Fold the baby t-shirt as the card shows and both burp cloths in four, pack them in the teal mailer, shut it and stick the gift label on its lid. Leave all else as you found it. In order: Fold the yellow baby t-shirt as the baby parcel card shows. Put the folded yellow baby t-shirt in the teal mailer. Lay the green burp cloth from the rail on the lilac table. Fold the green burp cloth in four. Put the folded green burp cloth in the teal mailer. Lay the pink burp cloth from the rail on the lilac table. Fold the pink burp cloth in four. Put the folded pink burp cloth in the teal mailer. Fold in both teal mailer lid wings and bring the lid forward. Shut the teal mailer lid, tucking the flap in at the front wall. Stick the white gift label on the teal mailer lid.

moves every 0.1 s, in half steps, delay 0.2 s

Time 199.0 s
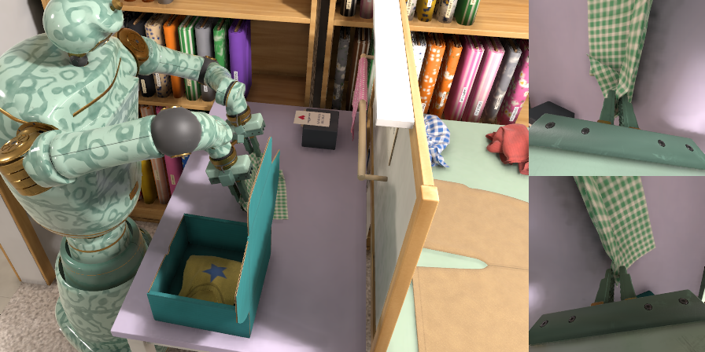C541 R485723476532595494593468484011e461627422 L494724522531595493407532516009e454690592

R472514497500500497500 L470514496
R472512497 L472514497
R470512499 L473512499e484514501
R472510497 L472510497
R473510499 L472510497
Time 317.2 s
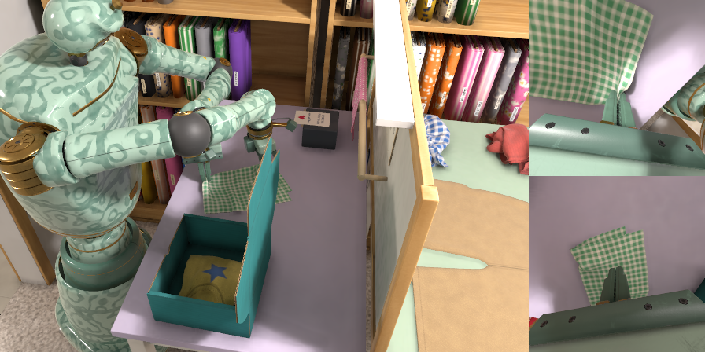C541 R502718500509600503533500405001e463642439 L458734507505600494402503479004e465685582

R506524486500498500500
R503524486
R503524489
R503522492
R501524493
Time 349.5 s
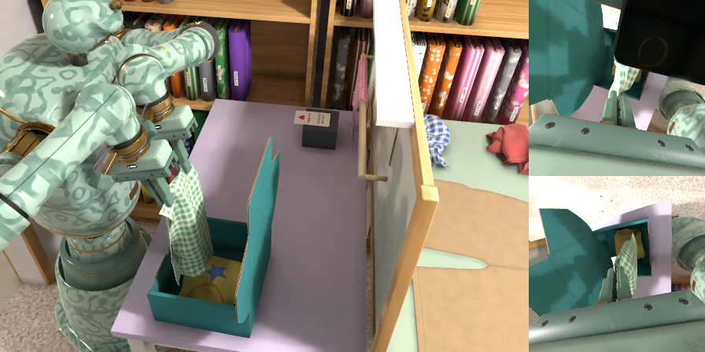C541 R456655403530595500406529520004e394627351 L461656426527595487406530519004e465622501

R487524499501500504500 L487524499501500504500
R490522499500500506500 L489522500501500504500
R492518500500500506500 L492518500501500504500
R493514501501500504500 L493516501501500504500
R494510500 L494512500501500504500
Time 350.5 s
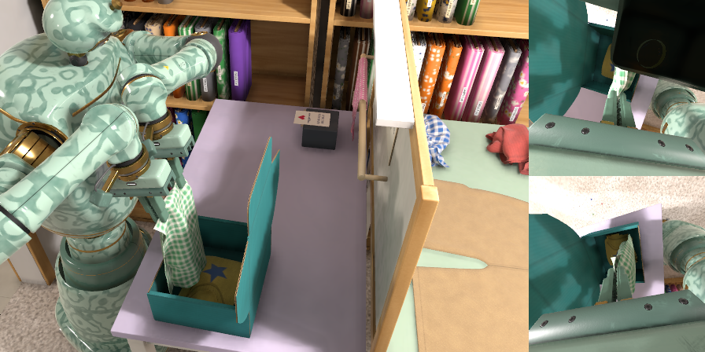C541 R452663402523597502405522520004e393631350 L457665426521597489405523520004e466626500

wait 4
R500502500 L499502501
R501506501 L499506501499500501500
R501510501 L501510501
R501514501501500499500 L503512500
R501516501 L503516500
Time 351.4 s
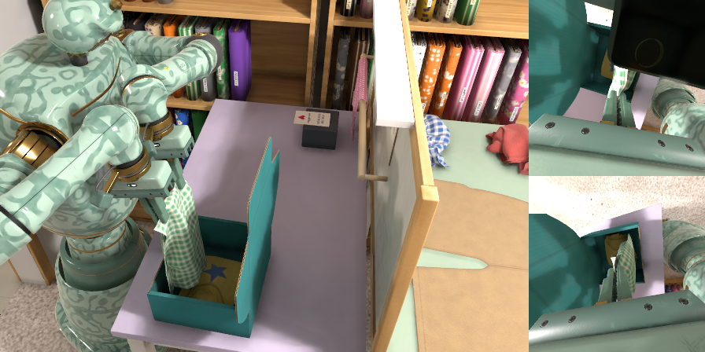C541 R453664402523597502405522520004e393632350 L457666426520597488405523520004e467628500

R501518504 L501518501
R503516503 L503516503
R503512503 L503512503
R501510504 L501510504
R500508506 L500508506e506512503
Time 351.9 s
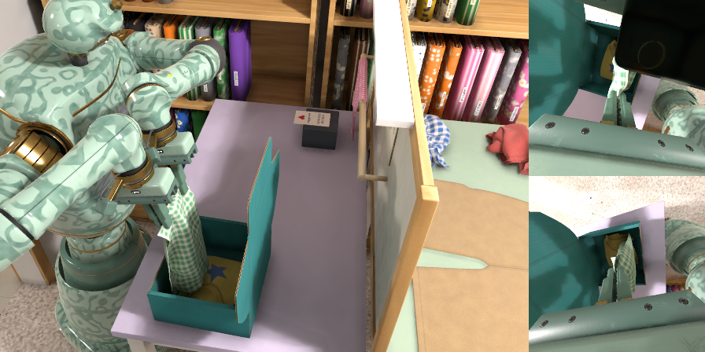C541 R454668402524597502405523520004e393633350 L458670426520597488405523520004e468630500

R501506507 L503506508e507514504
R501506510 L503506508e507508507
R503506511 L503506511e508504511
R503504514 L501506513
R503504514 L503504514
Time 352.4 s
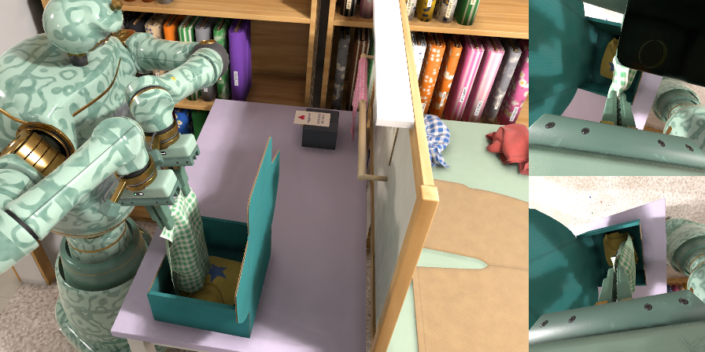C541 R454670404524597502405523520004e395633350 L459672428521597488405523520004e470633502

R501504513 L503504514
R503504511 L503504511
R504504513 L503504511
R504504513 L504504513
R504506513 L504506513
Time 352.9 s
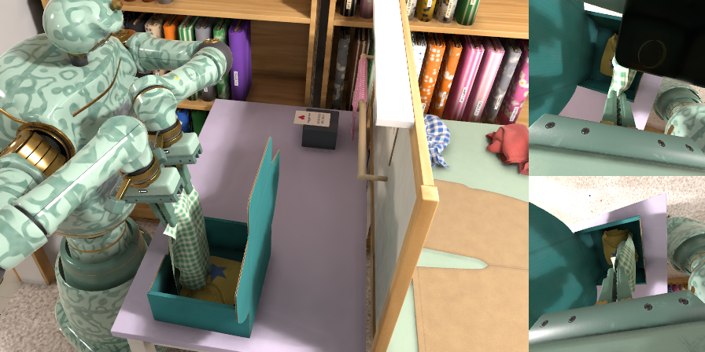C541 R455672408524597502405523520004e398632351 L460674431520597488405523520004e472633505

R504506513 L504506513
R507506513501500499500 L507506513
R507504513 L507506513501500499500
R506504511500500497500 L506506511500500497500
R503502508 L504504510
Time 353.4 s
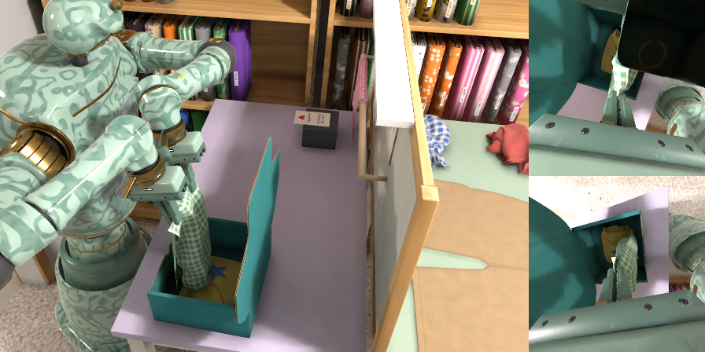C541 R457673411524597503405523520004e401631352 L462675434521597488405523520004e474634508

R503502506
L501500504
hold
hold
hold
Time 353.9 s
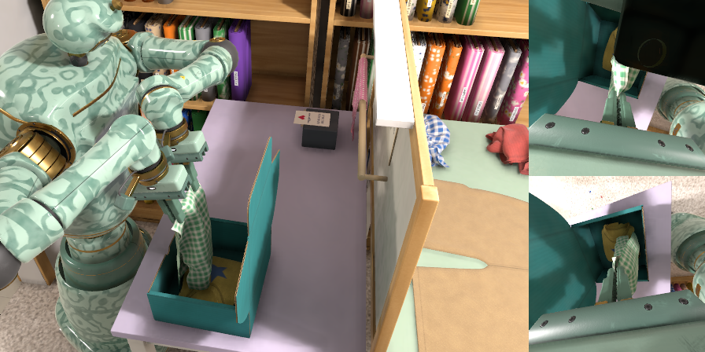C541 R458674412525597503405524520004e403631352 L463676436522597488405524520004e475635510

hold
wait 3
R501498501499500499500 L500498500
R503500500 L503498500500500497500
R506500500 L507500499
R510500499500500497500 L510500499499500496500
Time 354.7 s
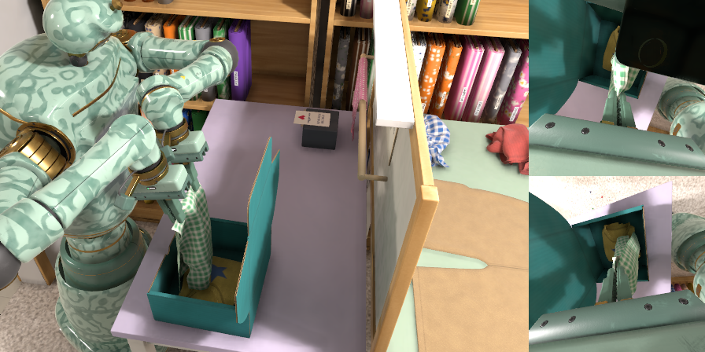C541 R458674412525597502405525520004e403631352 L463676435522597488405524520004e474635509

R513500499499498496500 L513500499
R514500497499500496500 L514500497500500497500
R516500499499500496500 L517500497499500496500
R517500497 L517500497
R516500499499500496500 L516500499499500496500
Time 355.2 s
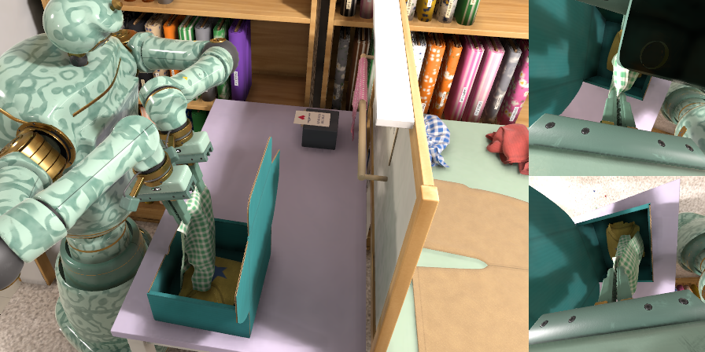C541 R462674411528596501406527520004e404631352 L467676435525596487406527519004e475635510

R514500497499500496500 L516500499
R514502497499500496500 L514502497500500494500
R514504497499500496500 L514504497e501514499
R514506497499500496500 L513506496499500496500
R511508497 L514508497499500496500
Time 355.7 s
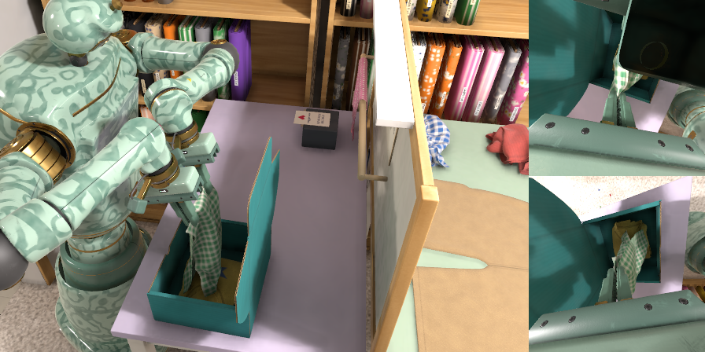C541 R466675411531595500407531519004e405631353 L471677434528595487407531519004e475637510

R513512496499500496500 L511512497499500496500
R513514496 L513514496499500496500
R513514496499500496500 L514514497499500496500
R514514497500500494500 L514514497500502494500
R514516497500500494500 L514516497
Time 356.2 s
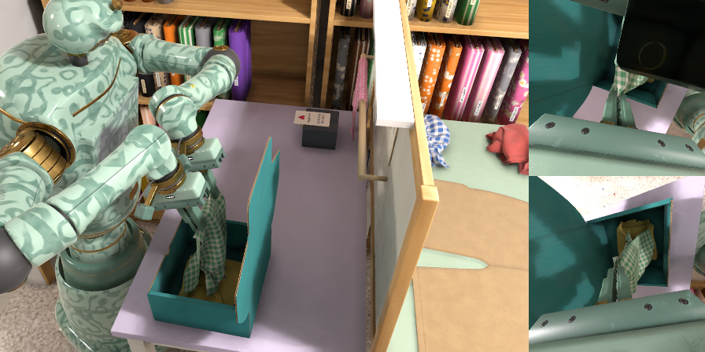C541 R470678409534594499408534519004e406632353 L474680433532594486408534519004e476641510

R513516496499500496500 L513518496499500496500
R513516496499500496500 L513516496
R513516496499500496500e501498501 L513516496499500496500
R511516497499500496500 L513516496500500494500
R513516496499500496500 L513516496
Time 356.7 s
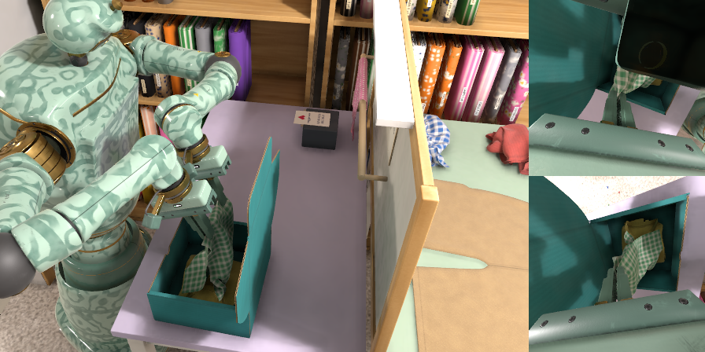C541 R473683408538593499409537519004e407634352 L478685432535593485409537519004e476645509

R513518496499500496500 L513518496499500496500
R514520494500500494500 L516520496499500496500
R514520494 L516520496499500496500
R514522494499500496500 L516520496499500496500
R514522494499500496500 L514520494499500496500
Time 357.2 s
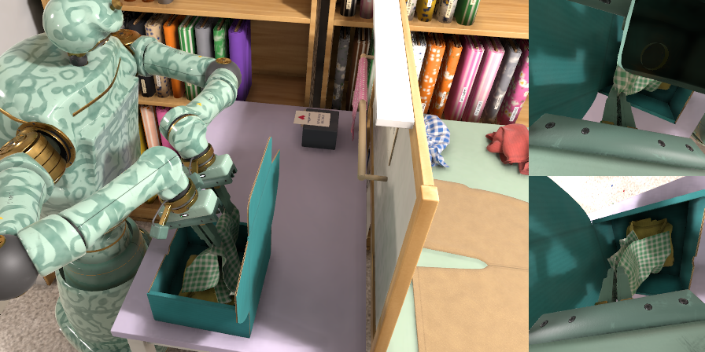C541 R477688407541591498411541518004e408636352 L482690430538591485410541519004e476649509

R516522496499500496500 L514520494499500496500
R514522494499500496500 L514520494499500496500
R513520496499500496500 L516520496500500494500
R510518496499500496500 L513518496500500494500
R510516496 L510516496e497522497
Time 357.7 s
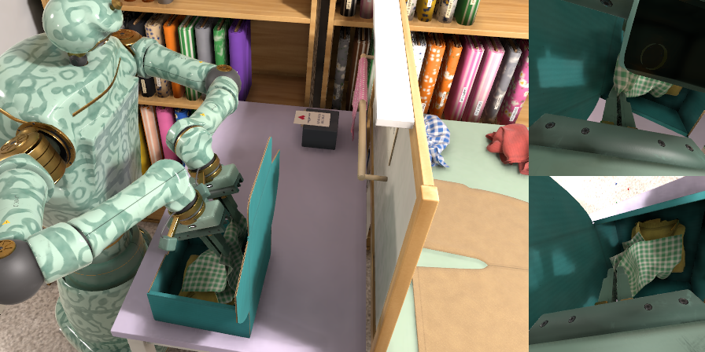C541 R481694406544590497412544518004e409638352 L486695429542590484412544518004e475654509

R510514496500500497500 L508514497499500496500e499520499
R508510497501500496500 L508512497
R504506499 L506508497
R501504499500500497500 L503502500499500499500
L500500500
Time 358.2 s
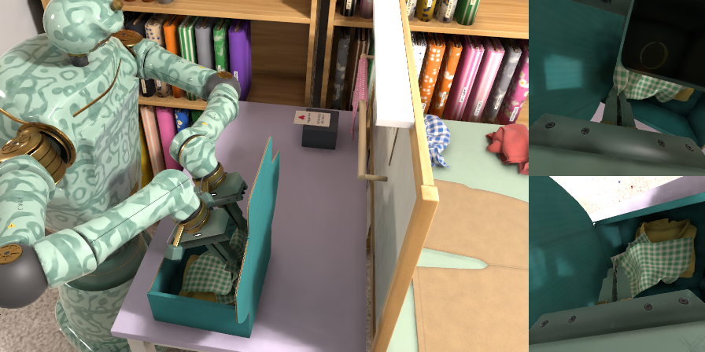C541 R483697405547588497413546518004e410640352 L489699428544588484413546518004e475657508

R500500500499500499500
hold
hold
hold
hold
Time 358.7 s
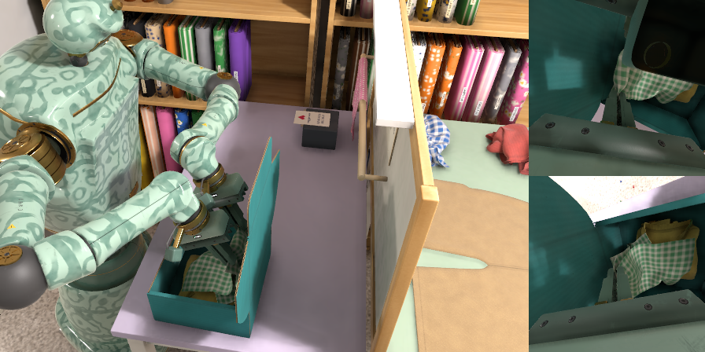C541 R484698404548588497414547518004e410641352 L489699428544588483413547518004e475658508

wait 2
R499496501 L499496501
R497492503 L499492501
R496484501501500501500 L496484501
R494478500 L493478501
R493470499 L492470500501500501500
R492466500499500501500 L492466500
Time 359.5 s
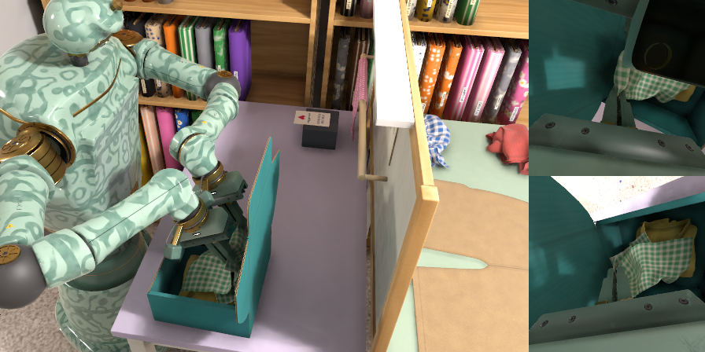C541 R483695404547588497413547518004e409640352 L488696428544588483413547518004e475656508

R492462500500500503500 L492462500
R492460503 L490458501501502501500
R490456501e492478500 L490456501e499480499
R489454500 L489454503e497470497
R489454500500500503500 L487454501
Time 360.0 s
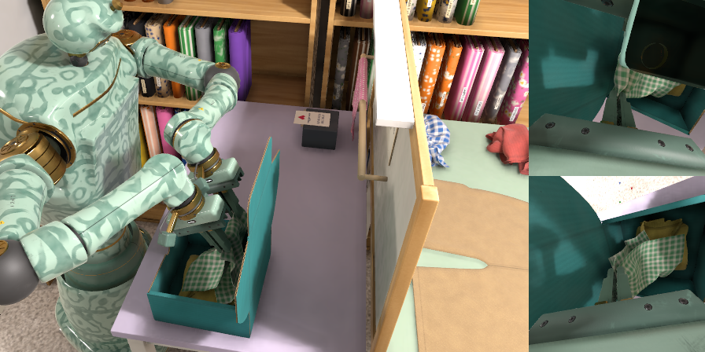C541 R481685405546589498413546518004e407636352 L486687428543589484413545519004e475649507

R489454503 L487454501501500501500
R490456501 L489456500
R490458501501500501500 L490456501
R489456503 L487456504499500501500
R487454507500500503500 L486454506500500503500
